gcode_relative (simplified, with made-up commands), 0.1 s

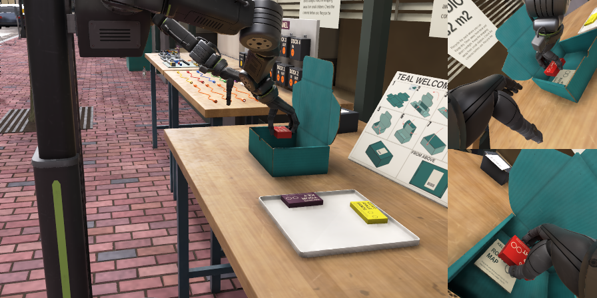R 534 56 881, 0 0 -100, 100 0 0, 40, tips 13 11 104, 18 64 105, 3 64 105, -11 63 102, -23 62 92. L 457 220 952, 24 -11 -97, -88 40 -26, 81, tips 13 10 103, 18 -88 105, 3 -90 105, -11 -90 102, -24 -88 86. Base. Camera 22 -1236 1236, 24 93 -29, 97 -24 1

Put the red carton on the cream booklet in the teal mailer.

T1 G91 G1 X0.1 Y0.0 Z-8.2 A0.0 B0.0 C0.0 S25.3
T2 G91 G1 X0.0 Y0.0 Z0.0 A0.0 B0.0 C0.0 S80.4
